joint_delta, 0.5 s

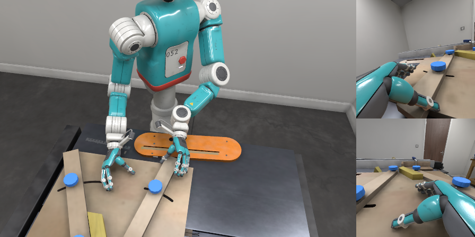R joints -16 4 33 116 3 -31 70, 294 -343 23, 82 7 -57, 21 -96 18, 63, tips 13 -8 81, 14 69 82, 3 70 83, -8 71 80, -18 70 67. L joints 45 -10 -84 66 -34 -38 129, 344 -214 36, 25 -76 -60, -92 0 -39, 63, tips 12 9 81, 14 -69 82, 3 -70 83, -8 -70 80, -19 -69 68. Torso joints 425. Camera 699 -466 678, -55 43 -71, 59 81 3

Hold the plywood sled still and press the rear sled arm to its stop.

R502498498492500501500500t481503497m500500500r495494501l493493503 L550526491449487512592500t495497501
